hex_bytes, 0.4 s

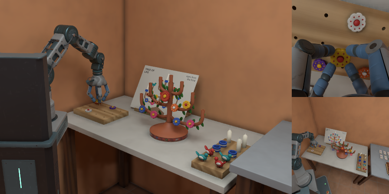R -281 612 1880, 2 100 2, -30 -2 95, 35, tips 0 -27 156, 28 0 157, 0 27 157, -26 0 157. Base. Camera 712, 1 30 95, 100 -2 0

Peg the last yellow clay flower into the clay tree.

6DB40C5966905A6708DF7800800800800800800800800800800800800800800800
